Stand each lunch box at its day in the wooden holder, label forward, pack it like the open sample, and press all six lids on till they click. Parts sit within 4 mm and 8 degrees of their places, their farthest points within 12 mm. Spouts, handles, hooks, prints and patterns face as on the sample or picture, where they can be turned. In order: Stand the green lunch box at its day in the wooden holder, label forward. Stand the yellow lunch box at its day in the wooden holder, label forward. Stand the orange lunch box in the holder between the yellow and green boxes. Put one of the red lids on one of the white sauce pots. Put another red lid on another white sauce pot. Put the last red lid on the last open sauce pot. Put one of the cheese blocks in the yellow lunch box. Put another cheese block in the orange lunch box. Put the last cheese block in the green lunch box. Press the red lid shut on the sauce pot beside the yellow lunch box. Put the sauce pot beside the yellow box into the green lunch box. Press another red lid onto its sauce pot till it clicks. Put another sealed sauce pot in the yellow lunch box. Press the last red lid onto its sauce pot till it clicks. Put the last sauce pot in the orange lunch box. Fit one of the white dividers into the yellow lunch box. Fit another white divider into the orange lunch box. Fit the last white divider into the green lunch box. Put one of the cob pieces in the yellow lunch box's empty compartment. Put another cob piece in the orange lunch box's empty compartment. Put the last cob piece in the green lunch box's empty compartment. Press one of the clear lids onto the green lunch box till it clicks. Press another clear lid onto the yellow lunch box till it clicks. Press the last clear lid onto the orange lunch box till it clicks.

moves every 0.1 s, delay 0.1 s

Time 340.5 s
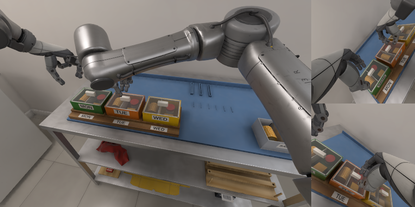C542 R466578356501600497524502597021t516533633i525570635m507571635r489544565e549521330 L418567362500600500442500418050t513483635i525416636m507416636r489456571e354521268 E500542

R501468469t498488500i500512500m500511500r500499504e496458483 Lt498510499i500490500m500489500
R501473474t498488500i500511500m500511500e496463483 Lt498511500i500490500m500490500
R501478479t498489500i500511500m500511500e497475488 Lt498511500i500490500m500490500
R501487485t498489500i500511500m500510500 Lt498511500i500490500m500489500
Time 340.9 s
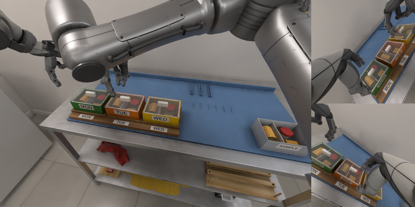C542 R466565343501600498524502597052t513517634i525586635m507585635r489543571e549503323 L418567362500600500442500418078t511496634i525402636m507401636r489456571e354522269 E500542

R501494490t498489500i500510500m500510500 Lt499510499i500491500m500489500
Rt498489500i500510500m500510500 Li500493499
R501499498t498489500i500510500m500511500
Rt498490500i500511500m500511500 Li500499500
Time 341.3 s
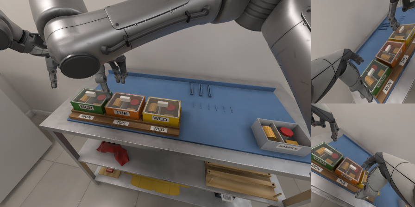C542 R466561339502600497524502597080t511503634i526600636m507599636r489543571e548500321 L418568362500600500442500418103t509509633i525389635m507388636r489456571e354522269 E500542

Rt499491499i500509500m500510500
Ri500505499
hold
L502499499
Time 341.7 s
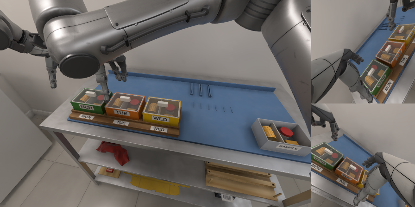C542 R466561339502600497524503597103t509491633i526612635m507612636r489543571e548500322 L418568362500600500442500418103t509510633i525388635m507388636r489456571e354522269 E500542

hold
hold
hold
hold
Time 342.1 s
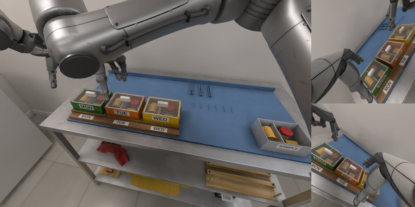C542 R466561339502600497524503597103t509490633i526613635m507612636r489543571e548500321 L419568362500600500442500418103t509510633i525388635m507387636r489456571e354522269 E500542

hold
hold
hold
hold
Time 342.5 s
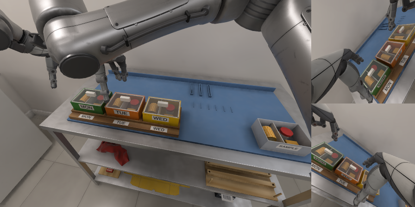C542 R466561339502600497524503597103t509490633i526613635m507612636r489543571e548500321 L419568362500600500442500418103t509510633i525388635m507387636r489456571e354522269 E500542

done
